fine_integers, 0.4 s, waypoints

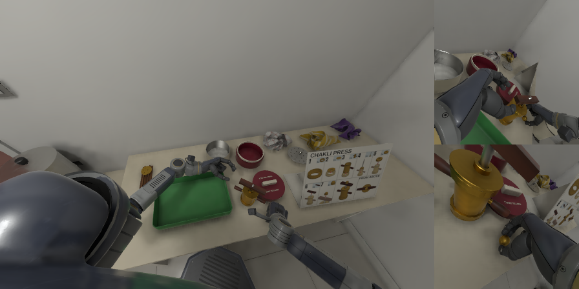R 380 -135 15, 0 0 -100, 99 -16 0, 26, tips 15 26 124, 24 66 125, 6 68 125, -10 40 66, -21 39 59. L 444 89 170, -15 -94 -30, -99 16 0, 44, tips 15 -17 124, 24 -76 125, 7 -76 125, -10 -40 66, -22 -39 60. Base. Head 20 49. Camera 106 27 760, 62 23 -75, 35 -94 0
38000,-13506,1485,-23931,-20317,-1,2606,1490,2600,12440,2363,6646,12527,628,6767,12505,-953,4020,6626,-2087,3916,5934,44429,8944,17046,12886,-15154,9522,4389,1495,-1711,12413,2379,-7623,12549,672,-7578,12544,-970,-4021,6580,-2153,-3882,5966,0,0,0,3544,8501

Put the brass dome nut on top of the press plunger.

38013,-13509,1466,-23933,-20317,-7,757,1588,3588,12276,2285,6063,12462,631,6347,12446,-953,4020,6526,-2087,3916,5834,44437,8957,17041,12889,-15156,9518,4419,1508,-1675,12402,2376,-7628,12547,670,-7583,12540,-973,-4022,6581,-2133,-3883,5979,2,-6,2,3538,8500
